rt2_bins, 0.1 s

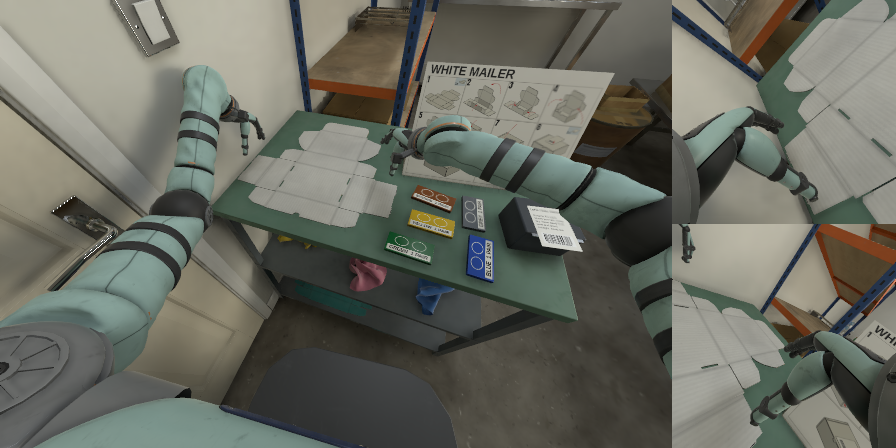R 657 -2 117, 21 30 -93, 90 32 30, 81, tips 13 -10 103, 18 89 104, 3 90 105. L 663 396 104, -13 1 -99, -99 5 13, 81, tips 13 10 103, 18 -89 104, 3 -90 105. Base. Camera 142 18 500, 57 15 -81, 21 -98 -3

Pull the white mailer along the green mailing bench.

0 123 127 126 116 140 123 0 128 128 128 128 128 128 128 128 128 128 128 128 128 128 128 0 128 128 128 128 128 128 128 128 128 128 128 128
